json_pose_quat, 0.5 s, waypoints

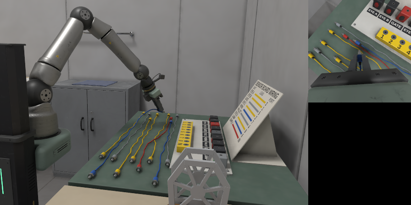R 461 -424 95, 34 -39 -86, -76 -65 -1, 14. Base. Camera -896 -620 413, 97 16 -21, 17 -98 3
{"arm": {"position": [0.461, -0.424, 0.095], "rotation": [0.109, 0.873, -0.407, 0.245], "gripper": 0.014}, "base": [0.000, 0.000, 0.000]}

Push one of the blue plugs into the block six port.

{"arm": {"position": [0.425, -0.439, 0.157], "rotation": [0.017, 0.911, -0.409, 0.045], "gripper": 0.000}}
